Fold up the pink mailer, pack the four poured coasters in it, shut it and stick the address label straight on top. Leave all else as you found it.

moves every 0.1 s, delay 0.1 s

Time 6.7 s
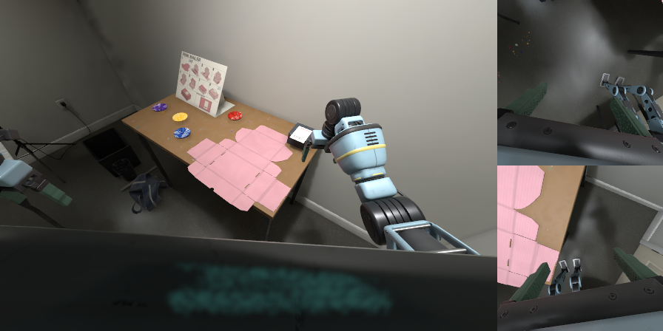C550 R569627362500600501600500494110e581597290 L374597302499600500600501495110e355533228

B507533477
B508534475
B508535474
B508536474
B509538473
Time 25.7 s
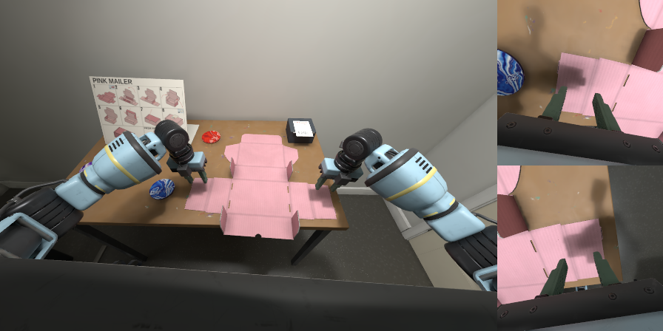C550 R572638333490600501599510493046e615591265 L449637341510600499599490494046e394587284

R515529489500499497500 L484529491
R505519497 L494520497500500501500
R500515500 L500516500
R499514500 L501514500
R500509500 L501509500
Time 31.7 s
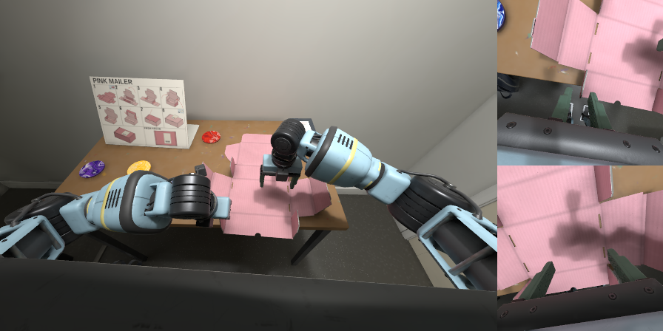C550 R524630334500600500600500494092e588580290 L476625306503595532600499494029e399589286

hold
L500501500
L499501500500500500500
hold
R500500500 L500500500
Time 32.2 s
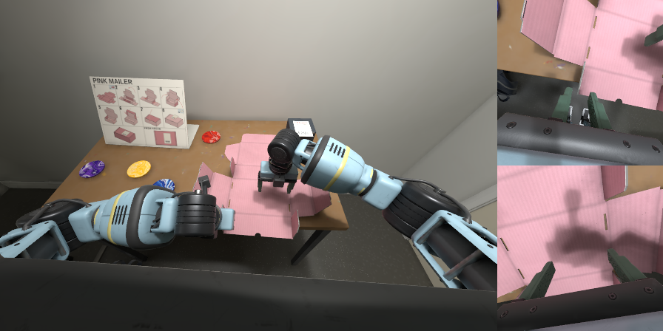C550 R524635334499600500600501494092e586583289 L477628304502594535600500494029e401593284

R500504500 L500501501
R499521502 L500509505
R498538503500501500500 L500518508
R498539502 L500523510500501500500
R499528501 L500521509500501500494
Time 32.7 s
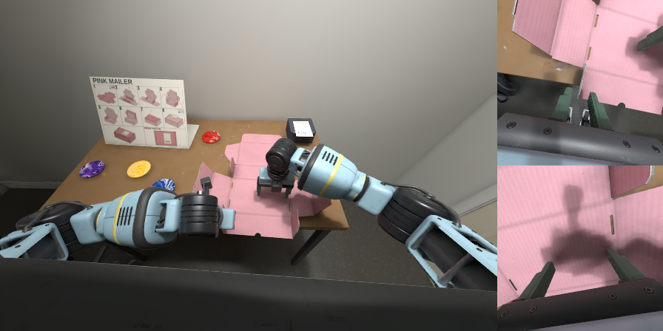C550 R523648335499600500600501493092e583588287 L477634307502594535600500493029e400594283

R500514500 L502512505
L505505502e503500503
L504501502500500499494e502499504
Re501502500
L500500501500500500494
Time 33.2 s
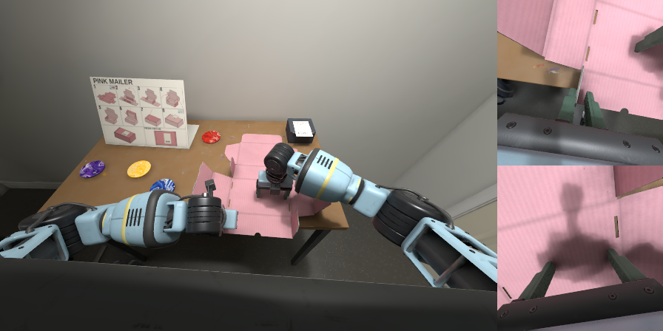C550 R523648335500600500600500493092e583588287 L479638308503594535600499493017e401594283

L500499502
L500500502500500500497
hold
L500500502500500500497
hold
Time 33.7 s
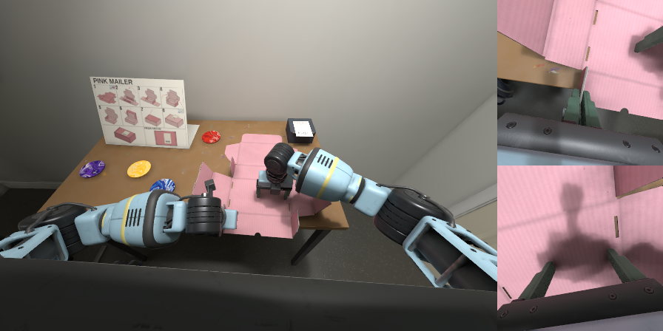C550 R523648336500600500600500493092e583588288 L479638308503593536600499493003e401595283

hold
L500500502498500500500
L501497505492500501500
L501495509485500501504
L501494513480500501500
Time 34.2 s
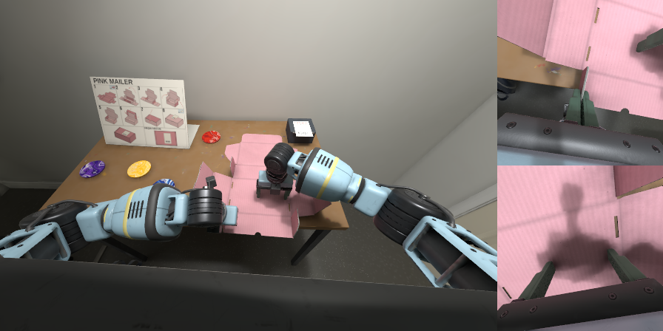C550 R523648336500600500600500493092e583588288 L479637309502596527600500493002e402594285

L501494517477500502500
L501496520475500502500
L502498522476500501500e519486518
L502501526484499501500e515483518
R500513499499499501500 L502506530494499500500e513487513
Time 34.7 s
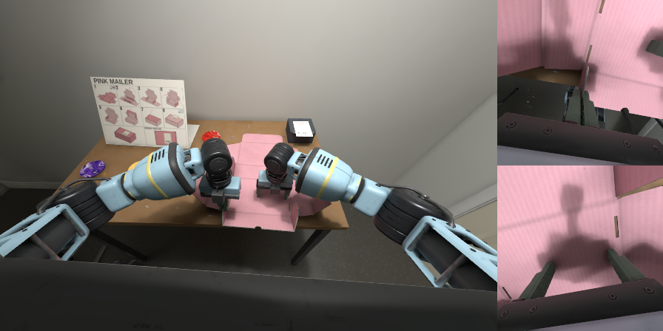C550 R523648336500600501600500492092e583588288 L479633317499598482600500492003e410588293

L502511533499499500500
R500509499 L502517532500499500500
R500493499 L502522527500500500504
R500476499499499501517 L501525521501500499500
R501467500 L500520511
